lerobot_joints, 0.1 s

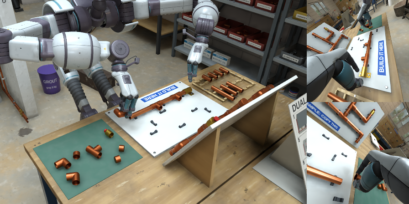R joints 145 53 -109 126 57 -88 84, 694 -221 882, -1 -21 -98, 98 -21 4, 10, tips 21 36 153, 24 77 154, 9 56 78. L joints 137 68 -98 119 98 -53 -7, 669 213 894, 1 0 -100, -55 83 -1, 14, tips 22 -34 153, 23 -83 155, 9 -54 93. Torso joints 271. Base. Camera 1481 -783 1607, -61 55 -57, 65 76 4
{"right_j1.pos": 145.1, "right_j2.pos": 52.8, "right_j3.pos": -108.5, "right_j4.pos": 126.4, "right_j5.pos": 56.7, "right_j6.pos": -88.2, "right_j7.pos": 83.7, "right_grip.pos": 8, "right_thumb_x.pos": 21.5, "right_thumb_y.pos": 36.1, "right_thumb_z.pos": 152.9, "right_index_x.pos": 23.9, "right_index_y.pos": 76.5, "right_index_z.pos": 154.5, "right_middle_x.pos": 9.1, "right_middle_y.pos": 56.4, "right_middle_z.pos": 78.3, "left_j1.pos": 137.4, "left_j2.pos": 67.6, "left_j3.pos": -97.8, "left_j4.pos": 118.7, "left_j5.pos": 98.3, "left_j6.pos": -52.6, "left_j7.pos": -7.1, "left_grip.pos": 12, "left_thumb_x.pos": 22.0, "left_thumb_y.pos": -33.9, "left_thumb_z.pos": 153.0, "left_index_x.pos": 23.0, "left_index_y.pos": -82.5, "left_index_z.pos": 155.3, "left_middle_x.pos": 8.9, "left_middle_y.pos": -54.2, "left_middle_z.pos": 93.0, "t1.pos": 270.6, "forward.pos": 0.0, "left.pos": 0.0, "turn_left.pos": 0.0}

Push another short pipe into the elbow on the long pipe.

{"right_j1.pos": 143.8, "right_j2.pos": 52.3, "right_j3.pos": -109.3, "right_j4.pos": 128.0, "right_j5.pos": 55.9, "right_j6.pos": -84.9, "right_j7.pos": 80.2, "right_grip.pos": 0, "right_thumb_x.pos": 23.4, "right_thumb_y.pos": 52.4, "right_thumb_z.pos": 148.7, "right_index_x.pos": 26.4, "right_index_y.pos": 60.3, "right_index_z.pos": 149.4, "right_middle_x.pos": 9.1, "right_middle_y.pos": 56.4, "right_middle_z.pos": 78.2, "left_j1.pos": 135.4, "left_j2.pos": 70.7, "left_j3.pos": -96.2, "left_j4.pos": 113.2, "left_j5.pos": 110.2, "left_j6.pos": -57.3, "left_j7.pos": -28.4, "left_grip.pos": 12, "left_thumb_x.pos": 21.8, "left_thumb_y.pos": -33.7, "left_thumb_z.pos": 153.0, "left_index_x.pos": 23.4, "left_index_y.pos": -81.9, "left_index_z.pos": 155.3, "left_middle_x.pos": 8.9, "left_middle_y.pos": -54.6, "left_middle_z.pos": 92.8, "t1.pos": 272.8, "forward.pos": -0.1, "left.pos": 0.2, "turn_left.pos": 0.0}
